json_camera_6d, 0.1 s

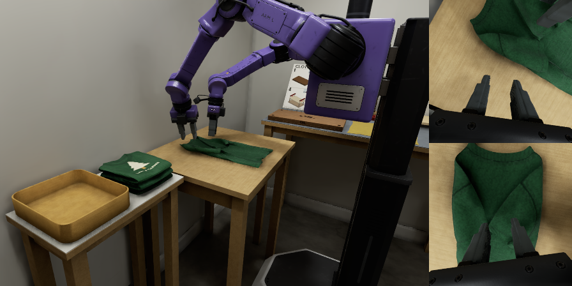R -9 -48 1181, -10 96 25, 14 -24 96, 36. L -100 -30 1040, 12 81 58, 98 -1 -18, 36. Base. Camera 1149, 4 -94 -34
{"right": {"position": [-0.009, -0.048, 1.181], "rotation": [-0.984, -0.134, 0.114, 0.144, -0.237, 0.961], "gripper": 0.036}, "left": {"position": [-0.100, -0.030, 1.040], "rotation": [0.138, -0.592, 0.794, 0.983, -0.015, -0.182], "gripper": 0.036}, "base": [0.000, 0.000, 0.000]}

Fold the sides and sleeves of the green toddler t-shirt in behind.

{"right": {"position": [-0.003, -0.032, 1.171], "rotation": [-0.943, -0.166, 0.290, 0.325, -0.261, 0.909], "gripper": 0.036}, "left": {"position": [-0.094, -0.025, 1.027], "rotation": [0.060, -0.569, 0.820, 0.992, -0.054, -0.110], "gripper": 0.036}, "base": [0.000, 0.000, 0.000]}
